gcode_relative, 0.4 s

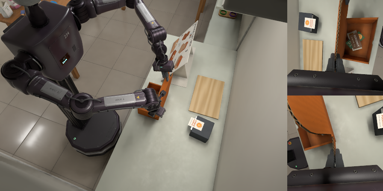R 614 20 971, 5 29 -96, 99 -16 1, 2. L 599 208 1055, 34 -14 -93, -94 -4 -34, 2. Base. Camera 755 -470 1996, -21 47 -86, 92 40 -1

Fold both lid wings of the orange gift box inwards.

T1 G91 G1 X0.2 Y-15.8 Z0.1 A0.0 B0.0 C0.0 S0.3
T2 G91 G1 X-5.9 Y-16.0 Z-4.1 A0.4 B-10.3 C-0.1 S0.4
